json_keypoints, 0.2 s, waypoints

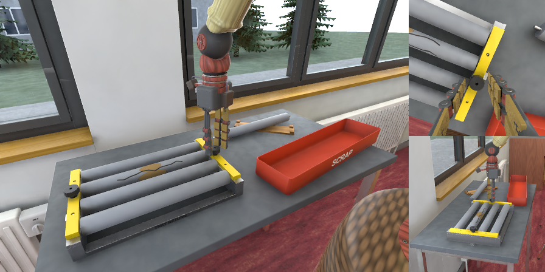R 543 -25 941, 0 0 -100, 18 -98 0, 46. Camera 141 354 1254, 68 -57 -46, -66 -75 -3
{"arm": {"points": [542.0, -25.2, 1061.0, 536.6, 7.3, 941.0, 548.4, -57.5, 941.0]}}

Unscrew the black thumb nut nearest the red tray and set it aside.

{"arm": {"points": [541.8, -25.3, 1053.0, 538.8, -5.7, 933.0, 545.9, -44.9, 933.0]}}
